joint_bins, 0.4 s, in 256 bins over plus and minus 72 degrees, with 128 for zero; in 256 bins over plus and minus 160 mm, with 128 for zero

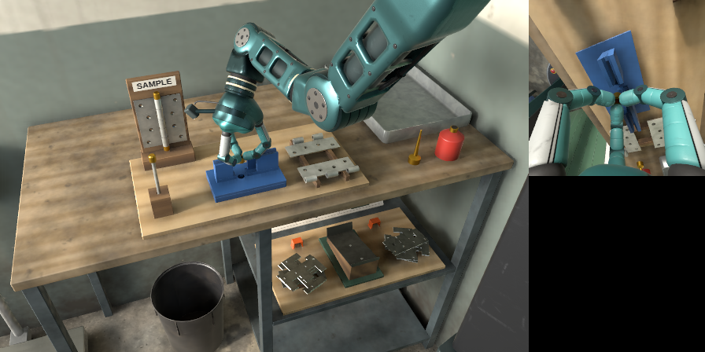R joints 3 26 68 37 -111 71, 495 37 81, -1 0 -100, 41 -91 0, 8, tips 0 -12 136, 11 6 136, -11 6 137. Torso joints 834. Base. Camera -194 428 698, 64 -42 -64, -56 -83 -2

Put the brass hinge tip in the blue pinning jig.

128 129 117 126 138 121 0 128 128 128 128 128 128 128 128 128 128 128 128 128
